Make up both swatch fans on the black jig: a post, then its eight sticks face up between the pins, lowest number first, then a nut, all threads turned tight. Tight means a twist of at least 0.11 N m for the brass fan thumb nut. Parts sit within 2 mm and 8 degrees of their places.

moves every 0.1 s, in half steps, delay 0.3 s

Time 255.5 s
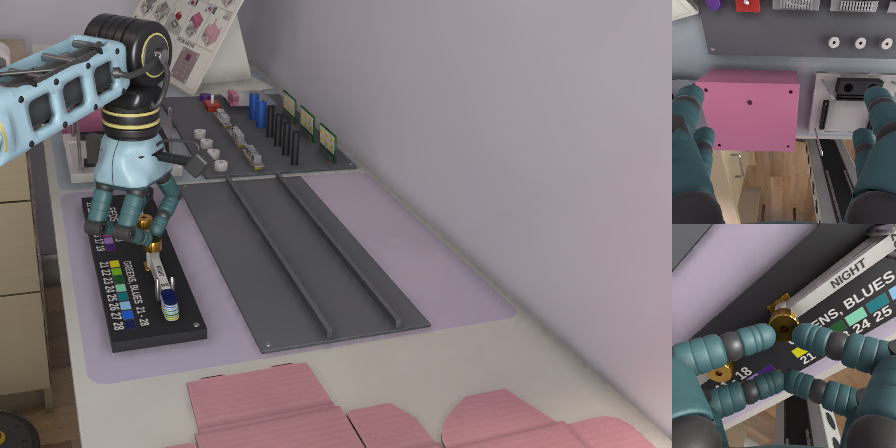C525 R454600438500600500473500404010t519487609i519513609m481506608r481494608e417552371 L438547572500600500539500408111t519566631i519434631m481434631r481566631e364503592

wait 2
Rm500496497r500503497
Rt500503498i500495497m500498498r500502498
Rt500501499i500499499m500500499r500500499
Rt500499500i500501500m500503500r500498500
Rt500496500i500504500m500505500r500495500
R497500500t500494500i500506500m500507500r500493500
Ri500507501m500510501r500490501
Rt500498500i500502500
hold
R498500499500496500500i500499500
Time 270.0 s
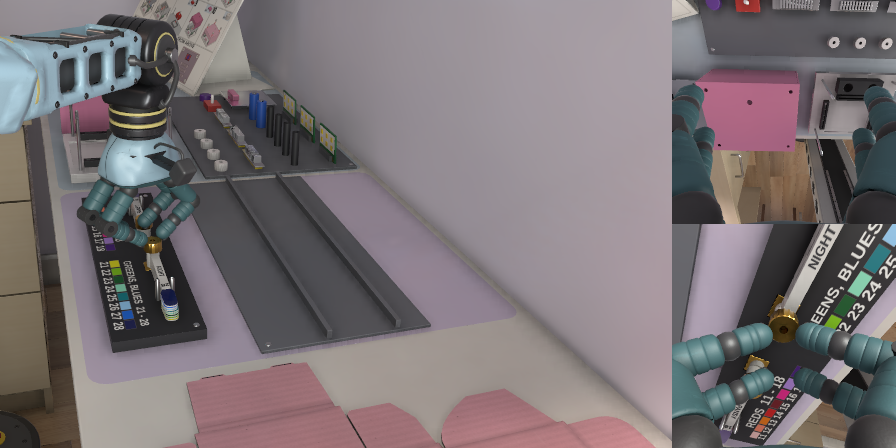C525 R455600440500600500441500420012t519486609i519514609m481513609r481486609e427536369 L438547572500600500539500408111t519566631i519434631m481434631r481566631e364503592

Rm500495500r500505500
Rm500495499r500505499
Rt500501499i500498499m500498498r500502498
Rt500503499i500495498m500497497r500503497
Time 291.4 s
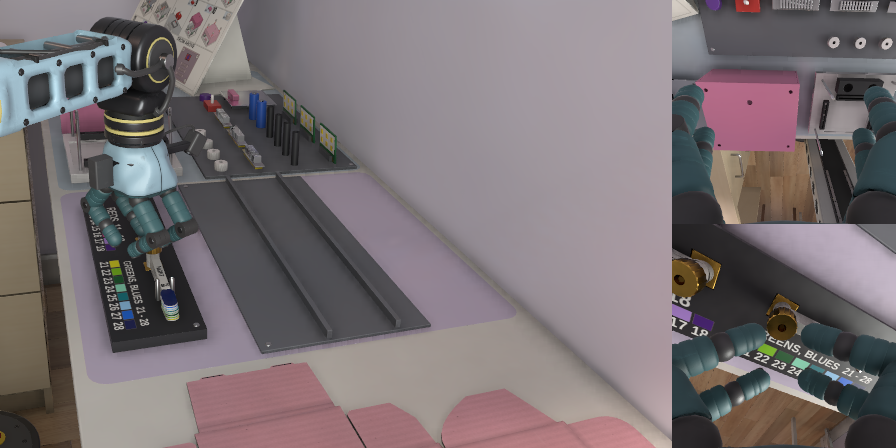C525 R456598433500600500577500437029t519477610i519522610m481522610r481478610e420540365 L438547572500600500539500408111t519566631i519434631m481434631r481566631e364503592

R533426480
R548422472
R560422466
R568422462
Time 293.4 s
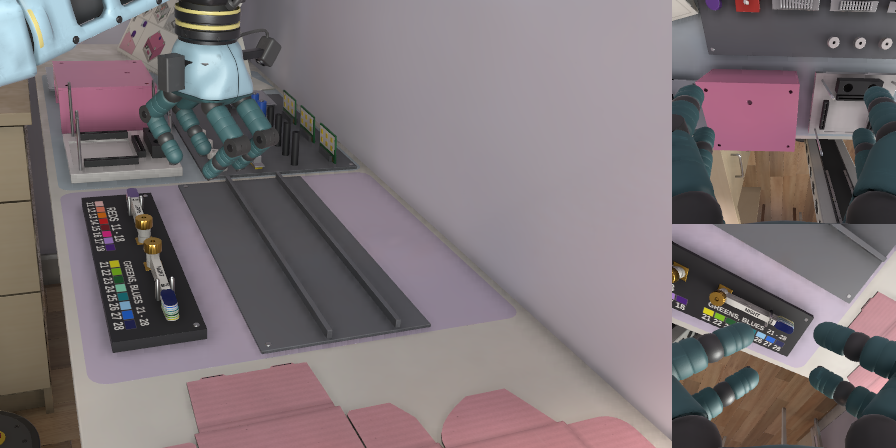C525 R476570422500600500578500437036t519474610i519526611m481526611r481474611e426533367 L438547572500600500539500408111t519566631i519434631m481434631r481566631e364503592

hold
hold
hold
hold
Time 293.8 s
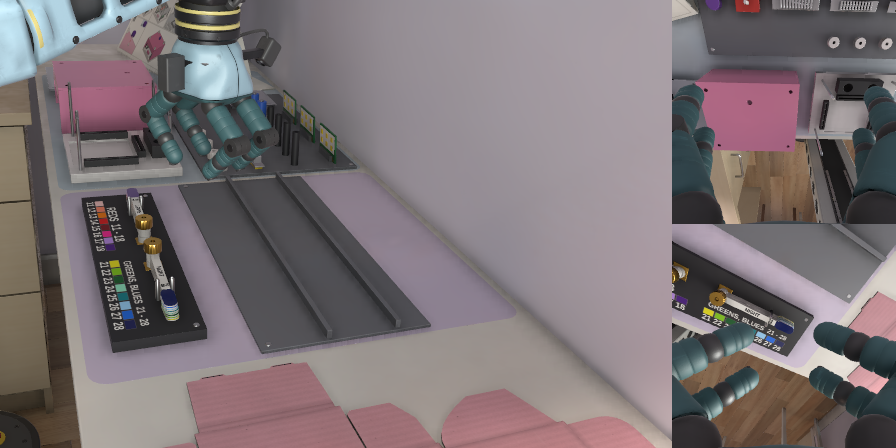C525 R476570422500600500578500437036t519474610i519526611m481526611r481474611e426533367 L438547572500600500539500408111t519566631i519434631m481434631r481566631e364503592

done
